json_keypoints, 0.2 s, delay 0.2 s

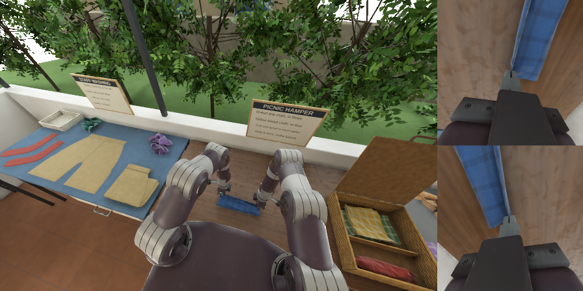R 401 -132 48, 1 -1 -100, 100 -5 1, 2. L 417 98 50, 1 0 -100, -100 4 -1, 2. Base. Head 15 48. Camera 20 20 967, 64 17 -75, 26 -97 0
{"right": {"points": [400.7, -131.3, 167.8, 390.5, -131.7, 47.7, 412.2, -132.8, 47.9]}, "left": {"points": [416.8, 98.1, 170.0, 406.5, 98.5, 49.9, 428.4, 97.5, 50.1]}, "base": [0.0, 0.0, 0.000], "head": [0.262, 0.839]}

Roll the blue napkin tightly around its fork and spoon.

{"right": {"points": [400.5, -131.7, 164.3, 391.1, -132.2, 44.3, 411.1, -133.2, 44.4]}, "left": {"points": [419.6, 98.2, 167.1, 410.3, 98.7, 47.1, 430.3, 97.9, 47.2]}, "base": [0.0, -0.1, 0.000]}
